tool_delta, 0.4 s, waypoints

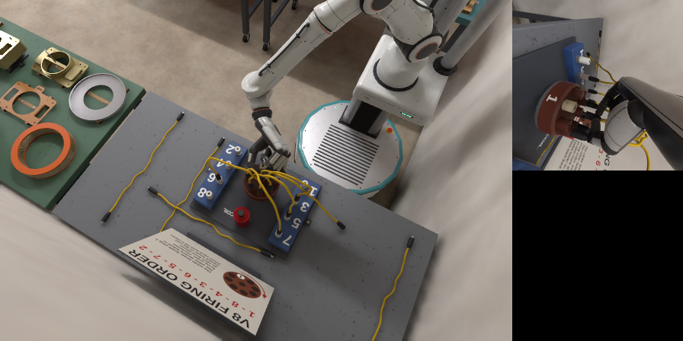R 9 966 357, -43 47 -77, 87 1 -49, 2, tips 27 48 154, 26 79 156, 9 64 89, -15 62 79, -32 60 72. Base. Camera 1129, -1 93 37, 100 1 0

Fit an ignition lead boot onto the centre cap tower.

R503500500499490504498t501509496i501491496m500500500r500500499l501500500 B500501500
